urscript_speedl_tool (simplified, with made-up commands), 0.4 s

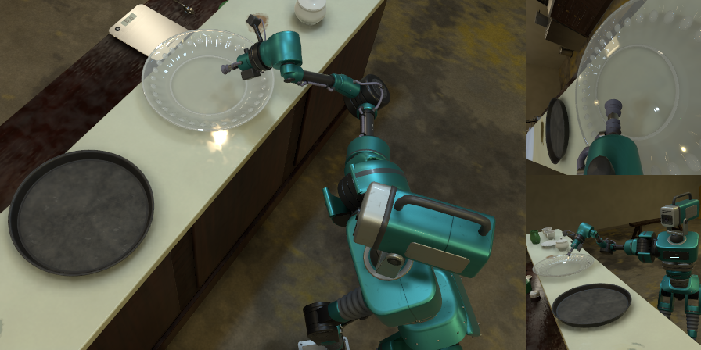R -25 1121 979, -77 62 15, 57 55 61, 40. Camera 2251, 5 85 52, 100 -6 0

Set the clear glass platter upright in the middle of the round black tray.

speedl(in_tool([-0.016, 0.011, 0.049, -0.42, -0.41, -0.01]), a=5)
rq_move(0)
